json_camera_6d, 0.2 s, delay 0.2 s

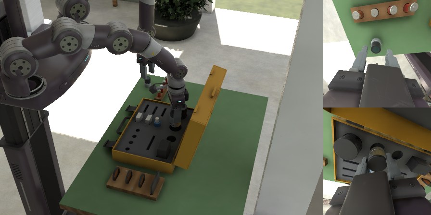R 56 30 1634, 0 77 64, 20 62 -75, 45. L -65 -160 1916, 0 77 64, -59 52 -62, 48. Base. Camera 1177, 0 -77 -64
{"right": {"position": [0.056, 0.030, 1.634], "rotation": [0.980, -0.129, 0.152, 0.199, 0.625, -0.755], "gripper": 0.045}, "left": {"position": [-0.065, -0.160, 1.916], "rotation": [0.810, 0.372, -0.453, -0.586, 0.519, -0.622], "gripper": 0.048}, "base": [0.000, 0.000, 0.000]}

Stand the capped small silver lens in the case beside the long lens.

{"right": {"position": [0.056, 0.030, 1.634], "rotation": [0.980, -0.128, 0.152, 0.199, 0.625, -0.755], "gripper": 0.039}, "left": {"position": [-0.066, -0.162, 1.923], "rotation": [0.836, 0.351, -0.422, -0.549, 0.535, -0.642], "gripper": 0.048}, "base": [0.000, 0.000, 0.000]}
